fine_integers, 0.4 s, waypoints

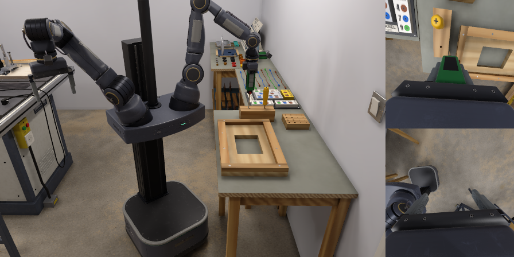R 205 -484 401, 0 0 -100, 0 -100 0, 110. L 233 447 238, 1 0 -100, 82 -57 1, 42. Base. Camera 1305 -619 810, -73 47 -49, 56 83 -2
20505,-48372,40146,31415,-5,-20,11000,23278,44733,23773,27788,14594,122,4184,0,0,0

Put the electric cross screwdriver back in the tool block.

20498,-48354,40141,31414,-7,-19,11000,20682,48113,23494,27849,14608,86,3186,12,-13,0
